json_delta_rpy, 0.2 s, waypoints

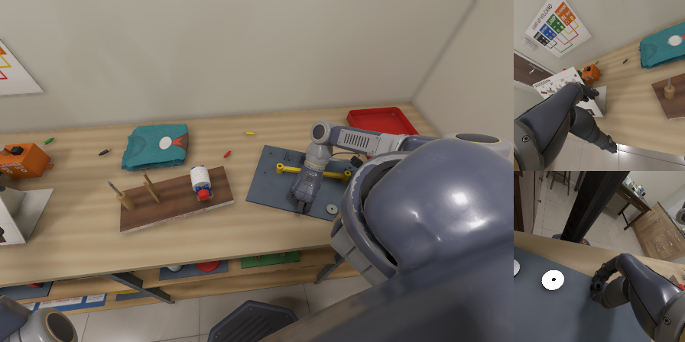R 291 -370 26, 0 0 -100, -48 88 0, 14, tips 15 30 125, 24 59 126, 6 59 125, -10 41 58, -21 39 53. L 572 264 259, 0 0 -100, -100 0 0, 96, tips 15 12 123, 21 -106 124, 4 -106 125, -13 -107 122, -28 -104 102. Base. Camera 94 -44 674, 49 -34 -80, -57 -82 0

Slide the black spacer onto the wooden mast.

{"right": {"position": {"x": 1.0, "y": 2.5, "z": 15.3}, "grip": 0.00, "thumb": {"thumb_x": 2.0, "thumb_y": 11.5, "thumb_z": -3.0}, "index": {"index_x": -1.8, "index_y": -7.8, "index_z": -2.8}, "middle": {"middle_x": -0.1, "middle_y": -2.6, "middle_z": -0.7}, "ring": {"ring_x": -0.1, "ring_y": 0.4, "ring_z": -1.0}, "little": {"little_x": 0.1, "little_y": 0.9, "little_z": -1.1}}, "left": {"position": {"x": 0.1, "y": -0.1, "z": 0.0}, "rotation": {"roll": -0.1, "pitch": 0.0, "yaw": 0.0}}}
